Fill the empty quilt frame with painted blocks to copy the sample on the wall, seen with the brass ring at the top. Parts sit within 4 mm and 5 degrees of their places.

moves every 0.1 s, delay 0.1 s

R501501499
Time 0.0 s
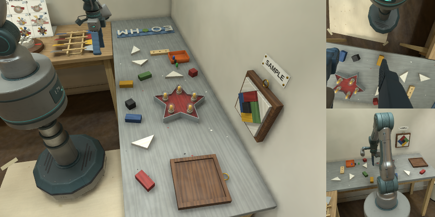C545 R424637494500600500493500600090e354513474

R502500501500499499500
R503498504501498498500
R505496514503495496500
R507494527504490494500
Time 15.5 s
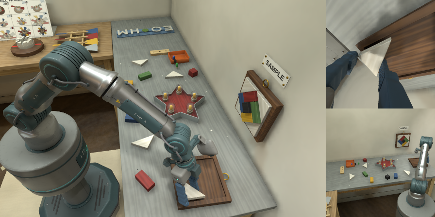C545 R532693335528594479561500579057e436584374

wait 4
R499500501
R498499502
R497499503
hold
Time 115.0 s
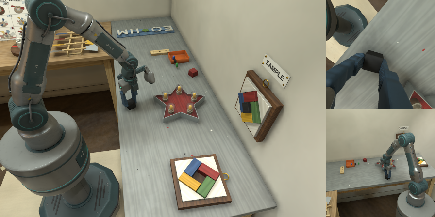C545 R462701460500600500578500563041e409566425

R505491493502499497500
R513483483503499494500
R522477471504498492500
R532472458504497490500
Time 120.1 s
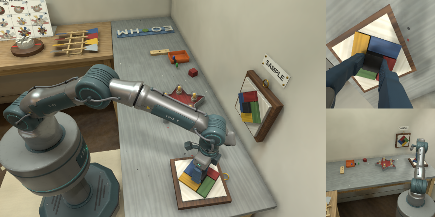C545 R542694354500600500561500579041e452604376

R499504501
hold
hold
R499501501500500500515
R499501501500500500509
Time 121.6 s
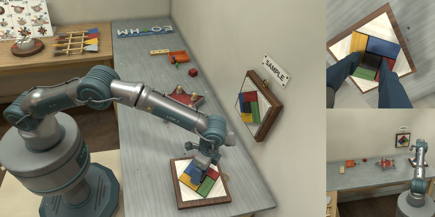C545 R542695355500600500561500579050e453605376

R499496501
R499492501
R499486501
R499482500
R498477501499500498500
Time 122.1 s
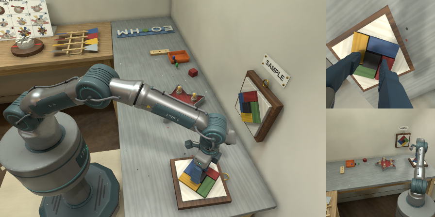C545 R542692355500600500561500579050e452604376

R496474501498500495500
R494470502498500492500
R492470502498500490500
R492470503497499489500
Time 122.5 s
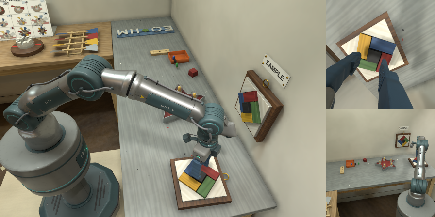C545 R541682355506600498561498579050e447595378

R491472503497499489500
R492474503497500489500
R492478502498500490500
R494484502498500493500
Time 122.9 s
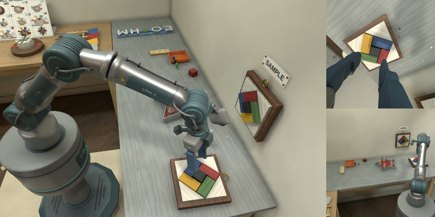C545 R538670356522597494560491580050e435580381

R496490501499500495500
R498496501
hold
hold
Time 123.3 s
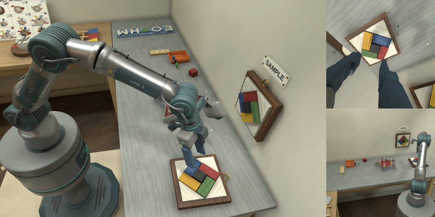C545 R537665356530595493559488580050e429575382

hold
hold
hold
hold
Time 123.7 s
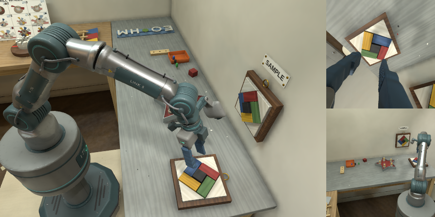C545 R537665356530595493559488580050e429575382

hold
hold
hold
hold
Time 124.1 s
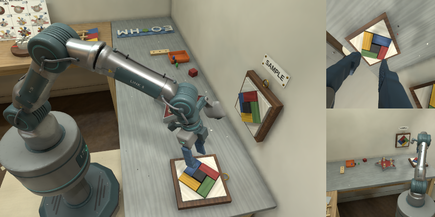C545 R537665356530595493559488580050e429575382

done
